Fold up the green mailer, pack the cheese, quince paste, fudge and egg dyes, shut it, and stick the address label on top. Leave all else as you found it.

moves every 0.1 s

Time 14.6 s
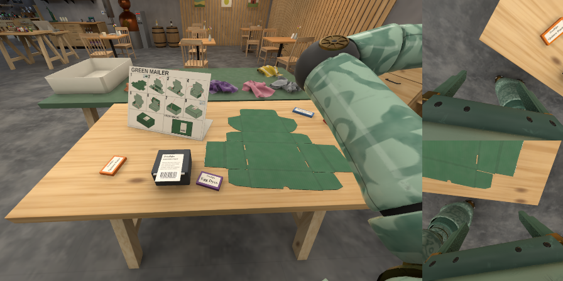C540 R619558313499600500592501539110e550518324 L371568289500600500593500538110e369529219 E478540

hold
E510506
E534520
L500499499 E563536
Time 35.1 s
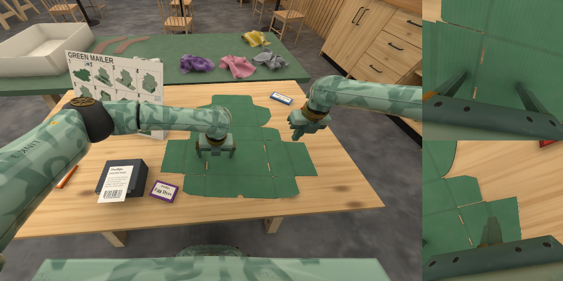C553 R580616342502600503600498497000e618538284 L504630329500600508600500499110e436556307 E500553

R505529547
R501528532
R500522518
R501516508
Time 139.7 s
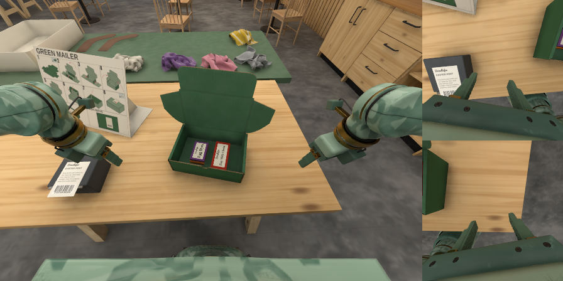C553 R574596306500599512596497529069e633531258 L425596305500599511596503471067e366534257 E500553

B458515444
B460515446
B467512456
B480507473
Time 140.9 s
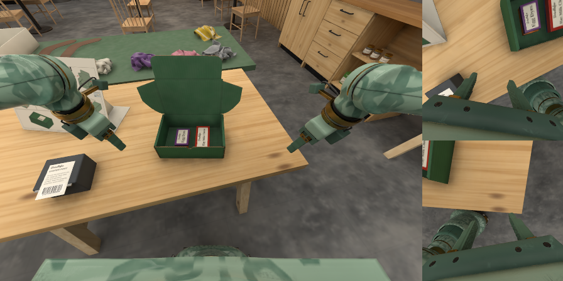C553 R564592321487598515584503555069e628529268 L428590320503599510583503445067e370532267 E500553

R466482547507472510500 L509478545500528499500
R466482548507472510500 L509478546500528500500
R467483548506472510500 L509479548500529500500
R466483548507471510500 L509479548500529499500
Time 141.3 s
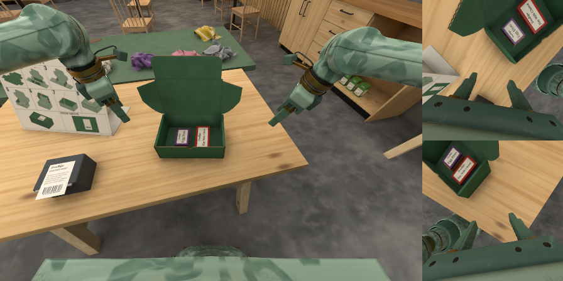C553 R549584342467593513552507585069e618530283 L432580341508600506551501414067e381530282 E500553

R466482547507472510500 L509479547500528500500
R467482546507472509500 L509479547501528500500
R470484543507474509500 L508481544501526500500
R474486536506479508500 L506484537501522500500
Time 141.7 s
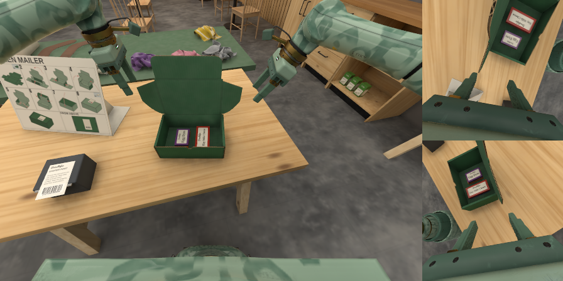C553 R534577362450587503511503599069e600534298 L436571362511599501511499401067e398528297 E500553

R485491520504488505500 L504490520501513500500
R495497505
R500499499501500500500
R500499499
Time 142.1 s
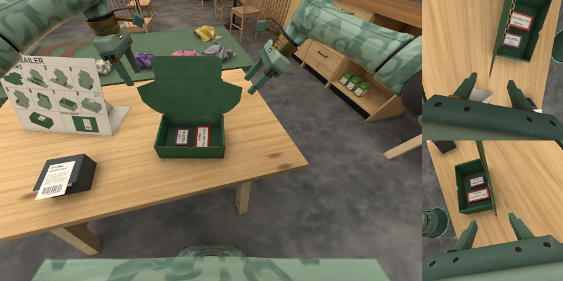C553 R530575367447585500500500600069e592535302 L437569367511599500499500400067e405528301 E500553

R499501501500500500471 L500502501500499500473
R493509502500501500500e496501502 L501512500500498500500
R487518502500502500500 L502522498500497501500
R485521501 L502526498500497500500
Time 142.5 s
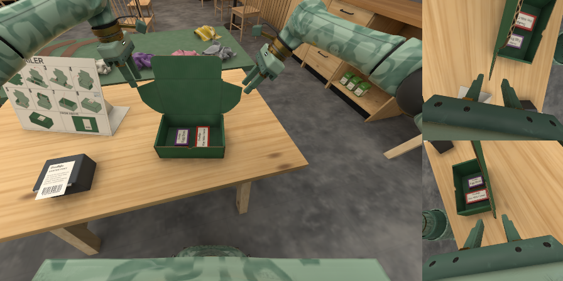C553 R527579368447585501502500600040e590536303 L438574367511599500502500400040e404530300 E500553

R486521500 L502525499
R489518500 L502521499
R492513499 L502516499
R496506499 L501508499
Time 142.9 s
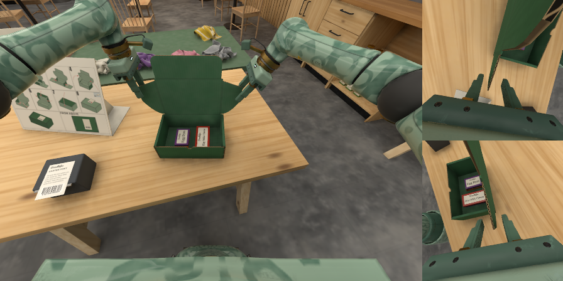C553 R522587368447585501502501600040e587540304 L439584367511599500504500400040e403536300 E500553

L500502499
R500500500
hold
hold
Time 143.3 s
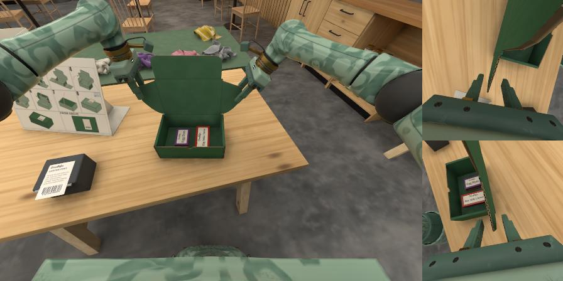C553 R522587368447585501502500600040e587540304 L439584367511599500503500400040e403536300 E500553

R500499499501500500460 L500499500500500501460
hold
hold
hold
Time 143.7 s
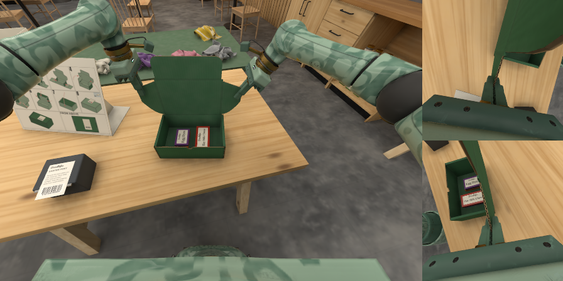C553 R522587368447585502502499600002e587540304 L439584367510599500504500400002e404536300 E500553

R500499498500502500500 L500500498500498500500
R499500493499513500500 L501499493500488500500
R498500487499525499500 L502499488501477499500e484493492
R495500482500534499500 L506499484501466499500
